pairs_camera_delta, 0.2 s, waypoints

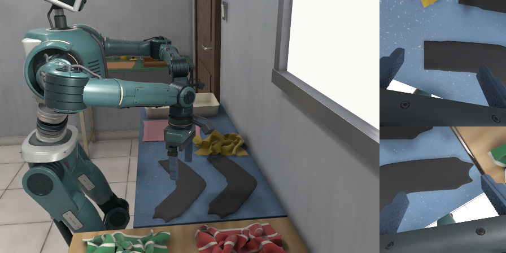R -23 112 1035, 0 93 37, -33 35 -88, 103. L -23 -4 1325, 7 92 38, 35 33 -88, 103. Base. Camera 1428, -2 -93 -37

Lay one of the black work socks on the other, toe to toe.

R: position x=+68 y=+21 z=+15 rotation rx=+0.1 ry=+11.5 rz=+4.1 grip=-3 | L: position x=+88 y=+23 z=+9 rotation rx=+1.0 ry=-5.3 rz=-4.6 grip=-3 | base forward=+0 left=+0 turn_left=-0.1
